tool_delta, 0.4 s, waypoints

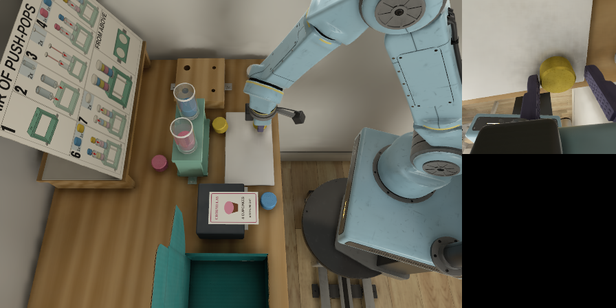R 63 781 420, 0 100 1, 2 -1 100, 53. Base. Camera 813, -2 92 40, 100 2 0

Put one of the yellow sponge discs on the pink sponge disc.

R500500502500500500484 B500500500
